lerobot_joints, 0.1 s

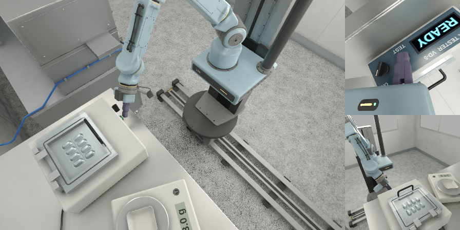R joints 28 39 27 108 -112 -14 118, 652 -6 63, 55 36 -75, -1 90 43, 0. Torso joints 531. Camera 771 413 753, -32 -37 -87, -75 66 0
{"j1.pos": 28.2, "j2.pos": 39.0, "j3.pos": 27.1, "j4.pos": 107.9, "j5.pos": -112.1, "j6.pos": -13.6, "j7.pos": 118.5, "grip.pos": 0, "t1.pos": 531.0}

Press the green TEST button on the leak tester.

{"j1.pos": 27.3, "j2.pos": 39.3, "j3.pos": 26.1, "j4.pos": 107.1, "j5.pos": -112.2, "j6.pos": -14.1, "j7.pos": 119.5, "grip.pos": 1, "t1.pos": 531.0}
